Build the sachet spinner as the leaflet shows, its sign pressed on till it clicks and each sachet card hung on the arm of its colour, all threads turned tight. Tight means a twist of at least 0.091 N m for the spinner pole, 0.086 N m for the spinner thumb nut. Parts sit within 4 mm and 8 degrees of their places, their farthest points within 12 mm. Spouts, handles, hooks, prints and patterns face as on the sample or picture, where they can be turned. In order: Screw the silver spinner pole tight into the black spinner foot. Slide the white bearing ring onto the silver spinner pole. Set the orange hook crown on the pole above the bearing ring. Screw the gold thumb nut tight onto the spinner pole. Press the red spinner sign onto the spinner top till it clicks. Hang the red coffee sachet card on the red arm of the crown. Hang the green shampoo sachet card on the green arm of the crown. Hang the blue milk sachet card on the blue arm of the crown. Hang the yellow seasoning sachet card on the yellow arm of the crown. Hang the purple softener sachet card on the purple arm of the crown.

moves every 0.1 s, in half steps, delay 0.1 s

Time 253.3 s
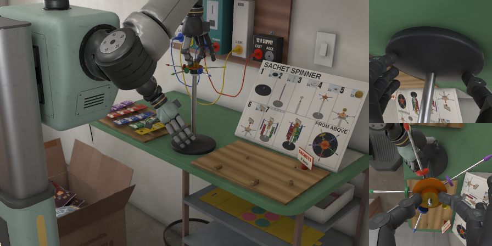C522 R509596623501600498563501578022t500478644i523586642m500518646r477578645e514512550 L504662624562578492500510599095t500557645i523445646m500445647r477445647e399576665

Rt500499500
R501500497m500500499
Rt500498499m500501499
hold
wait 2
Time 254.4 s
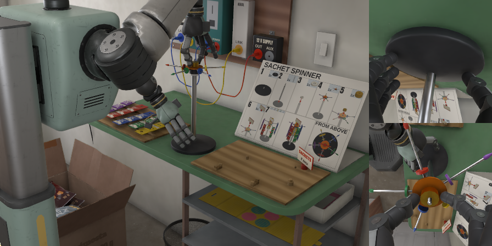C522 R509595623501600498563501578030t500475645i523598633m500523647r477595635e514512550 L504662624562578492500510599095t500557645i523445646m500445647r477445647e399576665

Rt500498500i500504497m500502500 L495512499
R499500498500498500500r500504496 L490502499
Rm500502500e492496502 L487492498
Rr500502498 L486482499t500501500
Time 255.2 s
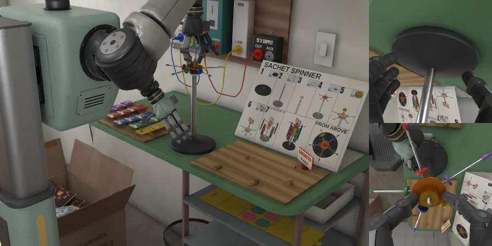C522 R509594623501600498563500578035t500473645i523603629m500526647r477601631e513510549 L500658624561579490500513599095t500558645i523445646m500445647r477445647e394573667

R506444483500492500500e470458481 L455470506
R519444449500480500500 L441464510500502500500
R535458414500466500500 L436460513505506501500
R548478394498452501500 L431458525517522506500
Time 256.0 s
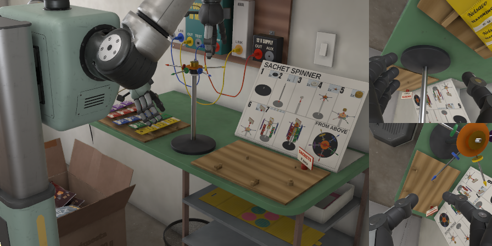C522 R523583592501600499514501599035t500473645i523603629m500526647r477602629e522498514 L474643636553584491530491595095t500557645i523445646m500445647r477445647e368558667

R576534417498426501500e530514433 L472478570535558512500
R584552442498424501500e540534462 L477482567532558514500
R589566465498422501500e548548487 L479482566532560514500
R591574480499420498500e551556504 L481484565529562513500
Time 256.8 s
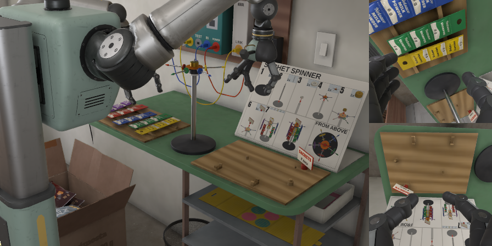C522 R560609575499600499415500552035t500473645i523603629m500526647r477602629e540518506 L463635666529596494594473523095t500557645i523445646m500445647r477445647e372546665

R587578494501430497500e534570526 L480482563518562515500
R589578493500434500500e529572529 L479482566516564516500
R586576492500440500500e524572532 L476482568514566515500
R580576494501448497500e521574534 L474480574512566516500
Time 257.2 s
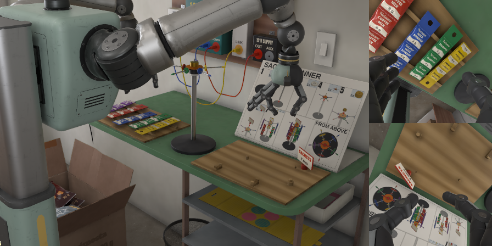C522 R580627574499600499400499503035t500473645i523603629m500526647r477602629e547533512 L459632681515599497595484474095t500557645i523445646m500445647r477445647e379540665

R569576494501456497500e515574537 L473480579511564514500
R545568497502470499500e511566533 L473478579508558514500
R525558499502482499500e508558521 L472478578505550513500
R509538499 L479484555503534510500
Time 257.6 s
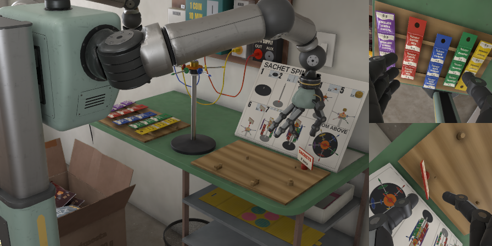C522 R593643573499600500403499475035t500473645i523603629m500526647r477602629e550547517 L453628698504600499575497433095t500557645i523445646m500445647r477445647e389534663

R501524497 L486490532503518505500
R497508499 L493494511501508502500
hold
R496498498500498500500
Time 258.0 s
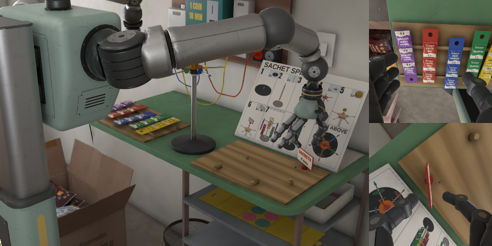C522 R594648573500600500404500474035t500473645i523603629m500526647r477602629e550549517 L451626704500600499565499424095t500557645i523445646m500445647r477445647e392534662

hold
L499500498
hold
R497498499
R496498500 L496500498
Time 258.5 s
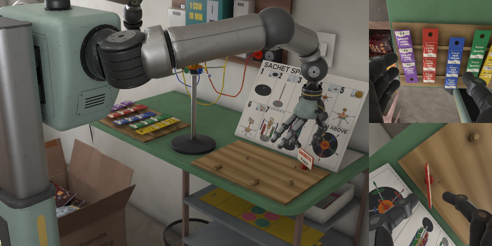C522 R594648573500600500404500473035t500473645i523603629m500526647r477602629e550549518 L451626705500600500565500424095t500557645i523445646m500445647r477445647e392534662

hold
hold
R496498498
hold
hold
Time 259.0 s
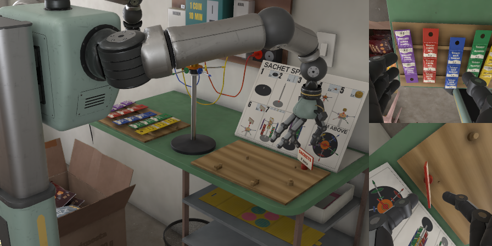C522 R594648573500600500404500473035t500473645i523603629m500526647r477602629e550549517 L450626705500600500565500424095t500557645i523445646m500445647r477445647e391534662

R499508498500496500500m500499500
R501518497500490500500t500504499m500493498r500499501
R500534496500486500500t500501500m500499500r500501500
R500546496502486499500t500502500m500497500r500499500e502540511
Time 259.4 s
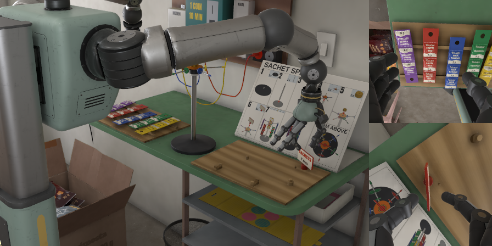C522 R594652573500600500406500467030t500474644i523603629m500522646r477603629e550552518 L450626705500600500565500424095t500557645i523445646m500445647r477445647e391534662

R500554496t500507498i500498502m500490497r500497503e502546511
R500552496t500500501i500500499m500499500r500499500e498538515
R499542498t500500501m500503501r500504497e496532516
R497532499t500498501
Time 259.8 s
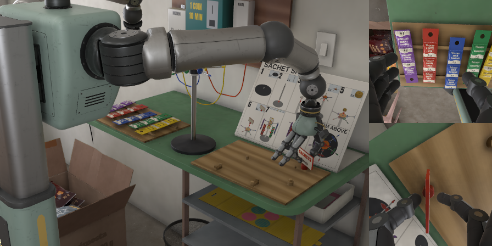C522 R594664573500600500407500464026t500476645i523600631m500520646r477600632e551560520 L450626704500600500565500424095t500557645i523445646m500445647r477445647e391533662

R497518499i500504496
R496512498i500504496r500501499
hold
R499500498
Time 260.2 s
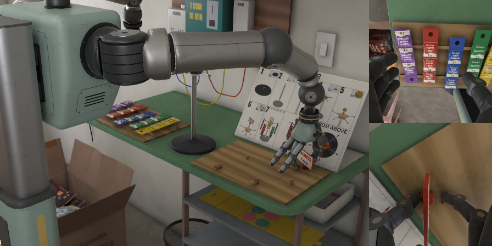C522 R594667573500600500407500464030t500475645i523599632m500523647r477603629e551562520 L450626704500600500565500424095t500557645i523445646m500445647r477445647e391533662

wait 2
Ri500504496
hold
R498498497
Ri500504496
R498498497
hold
Ri500504496
hold
Rt500503500m500496500
Rt500507500m500495500
Rt500505500m500495500
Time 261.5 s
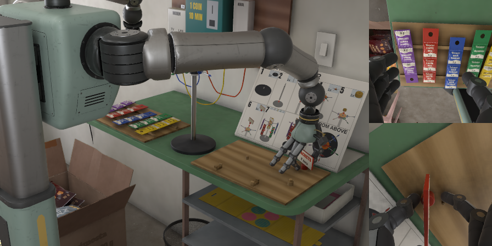C522 R594667573500600500407500464027t500476645i523598633m500521647r477603629e551562520 L450626705500600500565500424095t500557645i523445646m500445647r477445647e391533662

Rt500505500m500495500
Rt500505500m500495500
Rt500503500m500498500
Rt500505498i500503497m500492497r500498502
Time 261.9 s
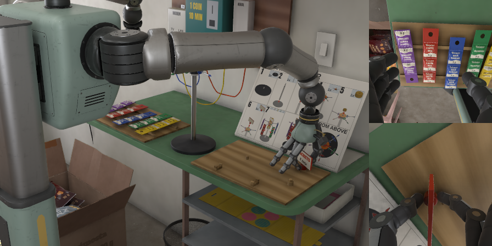C522 R594667573500600500407500464017t500482645i523598633m500517647r477603629e551562520 L450626705500600500565500424095t500557645i523445646m500445647r477445647e391533662

Rt500509496i500501500m500485493r500494505
Rt500512495i500497502m500480491
Rt500512495i500495504r500494505
R498492497t500513495i500494505m500481492r500494505
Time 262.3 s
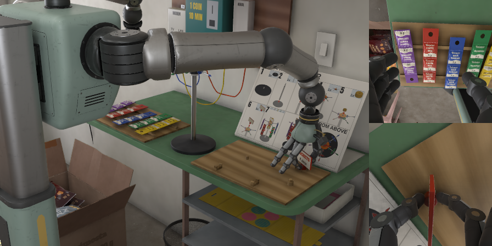C522 R594667573500600500407500464014t500483644i523596635m500515646r477598633e551562520 L450626705500600500565500424095t500557645i523445646m500445647r477445647e391533662

R498482497i500493505r500494505
R499478498t500510496m500484494r500493505
R497478499t500506498m500491497
R496468498t500505498i500496502
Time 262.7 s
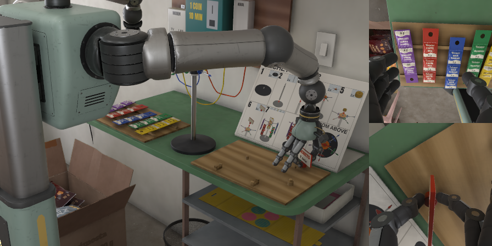C522 R594664573500600501407500464014t500483644i523589640m500515646r477591639e551559519 L450626704500600500565500424095t500557645i523445646m500445647r477445647e391533662

R496452498i500496502r500498501
R488434500500498500500i500496502r500497502
R476416498498496501500i500495502
R456406501498494501500
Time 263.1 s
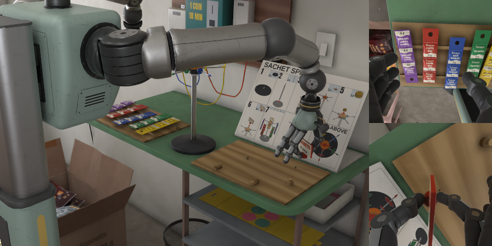C522 R593652573500600500407500463015t500483644i523585642m500515646r477587641e551552515 L450626705500600500565500424095t500557645i523445646m500445647r477445647e391533662

R434406502500492500500t500507498i500495502m500489496
R420408503500490500500t500508497i500496502m500487495r500501499e493444469
R413410503500488500500t500510496m500485494e486432480
R408414506498488501500t500511496m500483493r500500499e479426489
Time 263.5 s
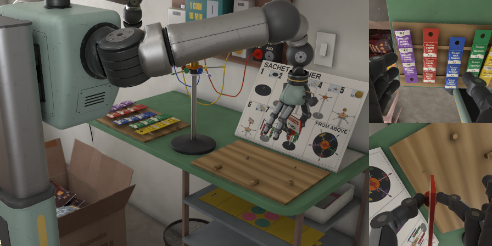C522 R579632574501600501410501456014t500483644i523579644m500515646r477586642e550538507 L450626704500600500565500424095t500557645i523445646m500445647r477445647e391533662

R408418506498486501500t500512495m500481492r500498501e477430493
R408418506499486503500t500514495m500479491r500496502e472428496
R407416504499486503500r500495503e468432498
R409416503498484501500e462430499
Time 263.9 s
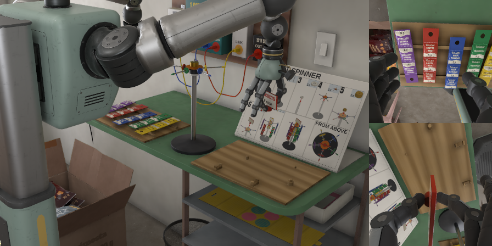C522 R559614575500600500415500447013t500483644i523578645m500515646r477584642e544522503 L450626705500600500565500424095t500557645i523445646m500445647r477445647e392533662

R410416505500484500500r500497501e462434502
R408416511501484502500e454432509
R407420521499484503500e451438520
R412430539498486501500m500479490r500497501e452446540
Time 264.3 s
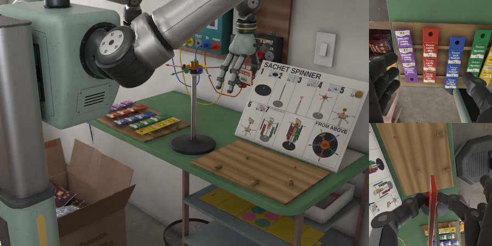C522 R539595577501600500422501438013t500484644i523578645m500515646r477580644e534507504 L450626704500600500565500424095t500557645i523445646m500445647r477445647e392533662

R417444564498486501500e445448563
R425458585499486503500t500511495m500482492e444460582
R437474596501486502500t500510496m500484493e450482595
R445484603501488502500t500505498i500499500m500491497e451494602
